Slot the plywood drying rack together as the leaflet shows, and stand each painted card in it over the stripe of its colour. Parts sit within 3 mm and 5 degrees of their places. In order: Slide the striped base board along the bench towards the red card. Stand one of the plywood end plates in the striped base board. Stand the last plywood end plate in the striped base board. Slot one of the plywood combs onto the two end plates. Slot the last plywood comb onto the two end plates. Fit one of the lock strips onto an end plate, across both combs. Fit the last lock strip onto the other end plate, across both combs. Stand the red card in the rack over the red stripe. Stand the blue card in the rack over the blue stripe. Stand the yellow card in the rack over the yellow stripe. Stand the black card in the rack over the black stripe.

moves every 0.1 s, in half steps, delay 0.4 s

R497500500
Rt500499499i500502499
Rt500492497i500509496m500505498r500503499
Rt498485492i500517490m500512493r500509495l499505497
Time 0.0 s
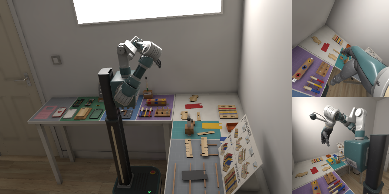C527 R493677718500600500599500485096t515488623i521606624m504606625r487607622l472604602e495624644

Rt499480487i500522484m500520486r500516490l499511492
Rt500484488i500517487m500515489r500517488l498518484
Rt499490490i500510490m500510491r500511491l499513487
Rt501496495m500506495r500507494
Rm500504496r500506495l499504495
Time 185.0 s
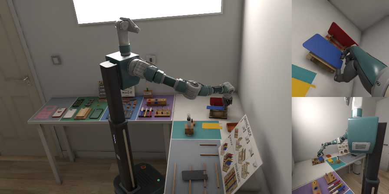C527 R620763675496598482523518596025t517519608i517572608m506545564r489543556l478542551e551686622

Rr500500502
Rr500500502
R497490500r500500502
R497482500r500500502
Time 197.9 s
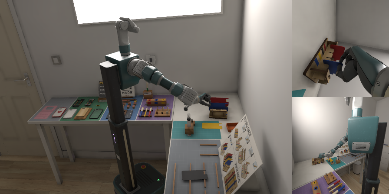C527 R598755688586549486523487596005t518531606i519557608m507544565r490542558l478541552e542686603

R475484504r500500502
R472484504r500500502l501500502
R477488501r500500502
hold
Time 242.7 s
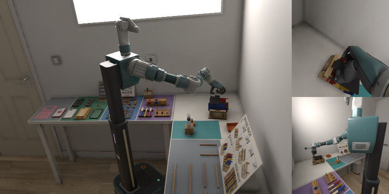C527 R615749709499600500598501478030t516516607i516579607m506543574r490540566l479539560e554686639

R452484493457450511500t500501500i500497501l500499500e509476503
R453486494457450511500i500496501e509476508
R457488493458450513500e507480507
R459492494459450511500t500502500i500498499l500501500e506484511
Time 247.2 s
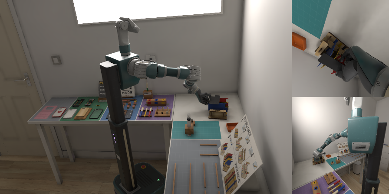C527 R601752698595513473487599503003t518533607i519558608m506544574r490540566l479539560e558671650

Rt500503500
Rt500499499
Rt501504497i501494497m500500499r500500499l500500499
Rt501509494i502490493m500500497r500500497l500500497
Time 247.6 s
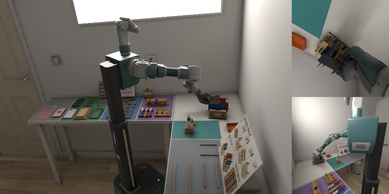C527 R601752698595513473487599503000t518537607i519553608m506544574r490540566l479539560e558671650

Rt501513492i502488491l501500497
Ri502489492m500500497r500500497
Rt502514492i503488491m500500497r500500497l501501498
R497500500m500500497l500500498
Rm500500497r500500497l500500498
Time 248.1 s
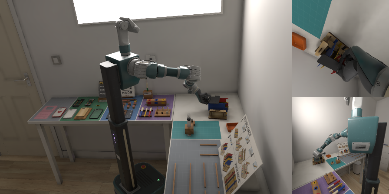C527 R601752698595513473487599503000t518537606i520550607m506544573r490540565l479539559e558671650

Rm500500497r500500497l500500498
hold
Rm500500497r500501498l500501498
hold
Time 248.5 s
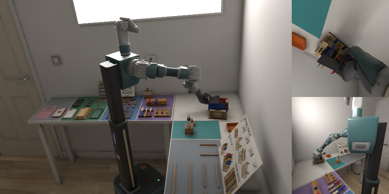C527 R601752698595513473487599503000t518537606i519550607m506544569r490540561l479540555e558671650

hold
R497476500510500493500m500501498r499501498l500501499
R497452500518500487500
R497432500
R496430499506500497500r500502499
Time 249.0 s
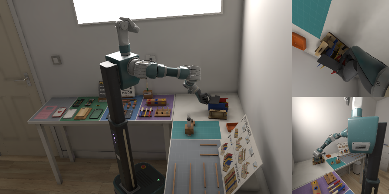C527 R601752698595513473487599503000t518537606i519550608m507544565r491541558l479541552e558671650

R499428501504504501500
R499434501507506504500e505462483
R503446503516514507500
R507456501526522513500
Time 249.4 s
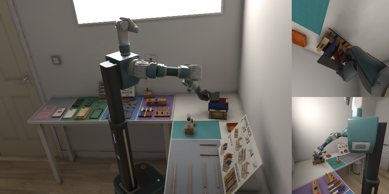C527 R601743698596510474493599511000t518537606i519550607m507545563r490542556l478542551e559668645

R510470501536530520500
R513478501543536524500
R516484501548538525500
R516486501552540527500
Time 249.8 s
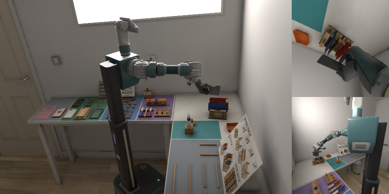C527 R601731698593516468490597520000t518537606i519550607m507545563r490543556l478542551e560660641

R516486498552540527500
R516486498550540528500
R517486497550540528500
R517486497552540527500e492500459
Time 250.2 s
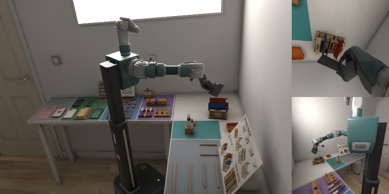C527 R604728698578543456483584552000t518537606i519550607m507545563r490543556l478542551e560659634

R518486495550540525500
R518486495550540525500
R517490491550540528500
R517490491550540528500
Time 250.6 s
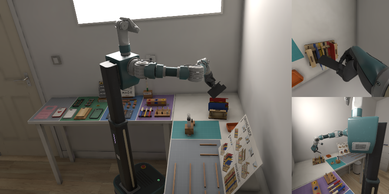C527 R607727697553573457489556582000t518537606i519550607m507545563r490543556l478542551e559660625

R517492491549540527500
R515496492548538525500
R512508493542532520500
R508522494532524516500
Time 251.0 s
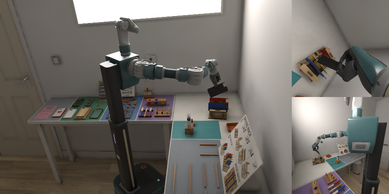C527 R610725697527593476509523597000t518537606i519550607m507545563r490543556l478542551e556661617

R504540496520516511500
R501552499511510505500
R499564501506504503500e499522510
R496566502
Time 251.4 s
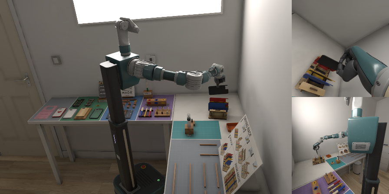C527 R613727696508600502532496595000t518537606i519550607m507545563r490543556l478542551e553664609

R496554502
R497536500
R497516500
hold
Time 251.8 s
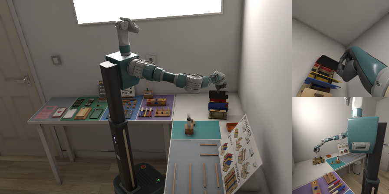C527 R613738696504599509538490592000t518537606i519550607m507545563r490543556l478542551e552669609

hold
hold
hold
hold
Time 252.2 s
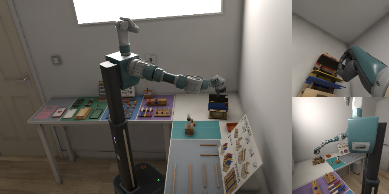C527 R613745696504599509538490592000t518537606i519550607m507545563r490543556l478542551e552673611

hold
R496502502
R496506502
R497512500497500500500
R497516500496500502500
R497518500496502502500
R497518503
R497516503497500500500
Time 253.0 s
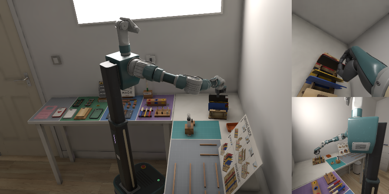C527 R613746696504599509538490592000t518537606i519550607m507545563r490543556l478542551e552673611

R497514500
R496514499500500500500
R497514500
R496512502
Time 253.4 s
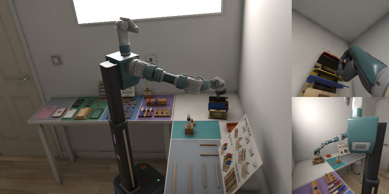C527 R613750696503600507538493592000t518537606i519550607m507545563r490543556l478542551e552674613

R497508503
R496504502
hold
hold
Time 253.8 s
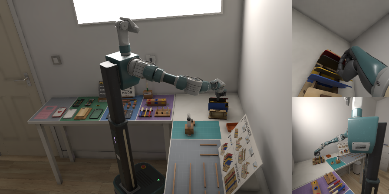C527 R613753696503600506538493592000t518537606i519550607m507545563r490543556l478542551e552676614

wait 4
Rt501507497i501493496
Rt501500500i500499500
Rt500499500i499501500
Rt499498500i497502500
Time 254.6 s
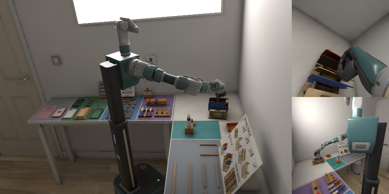C527 R613754696503600506538493592000t518537606i519550607m507545563r490543556l478542551e552677615

Rt499497500i499503500
Rt500497500i500503500
Rt500494500i499509500m500498503r500498504l500499502
Rt500497500m500498507l501497503
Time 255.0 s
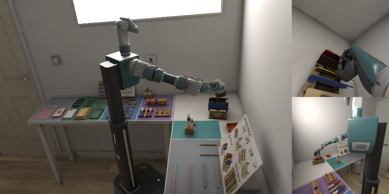C527 R613754696503600506538493592000t518536606i520551608m507545563r490543556l478542551e552677615

Rm500499509r500498507l501498505
Rr500500504
R496494499m500501504r500500504
R496482499l500500502
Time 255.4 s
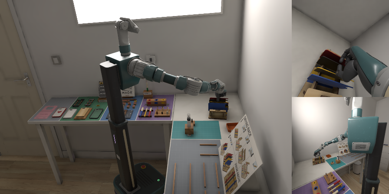C527 R613754696503600507538493592004t518532606i519558608m507544565r490542558l478541553e552677615

R496472499m500500502r500500502
R496468499t500501500r500500502l500500502
R494474497
Rr500499501
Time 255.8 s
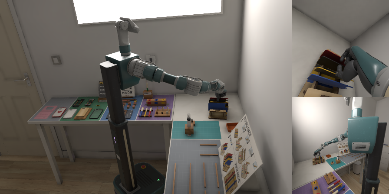C527 R613754696503600506538493592006t517532606i518561608m507543573r490541563l479539557e552677614

R497494500r500499501
hold
hold
hold
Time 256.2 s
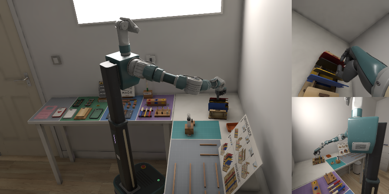C527 R613749695503600506538493592005t517532606i518561608m507543574r490541565l478539559e552674612

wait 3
R497482500499504501500t500494502i499506500
R499468499497510503500t499489501i498511500
R504470493495528509500t499486501i498515499
R511488486492548517500t498490500e510476510
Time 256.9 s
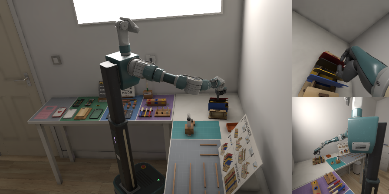C527 R613748695503600507538493592005t517532606i518561608m507543574r490540566l479539559e552674612

R516496482491560522500t498494500i499506500e512478517
R516498482489564523500t499497499e512484522
R515500481488564522500e511490524
R516500482488564522500t501499500e511492529
